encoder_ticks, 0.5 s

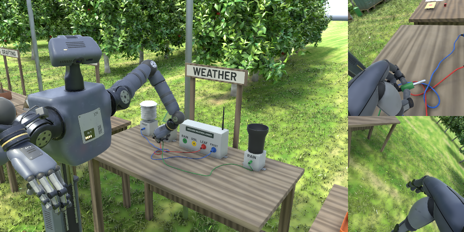R joints -20 79 63 123 88 -98 23, 375 -436 399, 0 0 -100, 100 0 0, 96, tips 15 -12 123, 21 106 124, 4 106 125, -13 107 122, -28 104 102. L joints 18 110 -71 112 -86 76 41, 102 581 95, -15 38 -91, 88 47 5, 3, tips 18 -34 106, 18 -58 108, 7 -45 64, -11 -42 57, -22 -41 52. Torso joints 784. Base. Camera 914 -845 807, -43 84 -32, 89 46 0
1822,2942,2760,3445,3045,936,2307,96,15,-12,123,21,106,124,4,106,125,-13,107,122,-28,104,102,2249,3295,1240,3321,1070,2910,2515,3,18,-34,106,18,-58,108,7,-45,64,-11,-42,57,-22,-41,52,784,0,0,2048

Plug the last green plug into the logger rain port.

1821,2940,2760,3447,3043,937,2307,96,15,-12,123,21,106,124,4,106,125,-13,107,122,-28,104,102,2241,3253,1249,3305,890,2898,2400,0,18,-36,105,19,-54,106,6,-45,64,-11,-43,57,-21,-41,52,786,0,0,2048
